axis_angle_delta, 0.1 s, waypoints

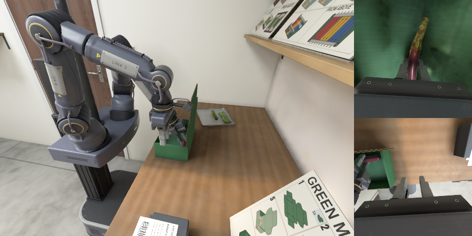R 450 -225 1021, 0 0 -100, -1 -100 0, 30. L 490 -9 850, 50 -1 -87, 87 -1 50, 22. Base. Camera 593 -679 1381, -18 85 -50, 98 21 0

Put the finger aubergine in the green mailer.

right position: 0.0 0.0 0.0; rotation: 0.28 -0.95 -0.10 0.7
left position: 0.3 0.2 -0.3; rotation: -0.30 0.66 0.69 0.4; gripper: 1.5
base: 0.0 0.0 0.0
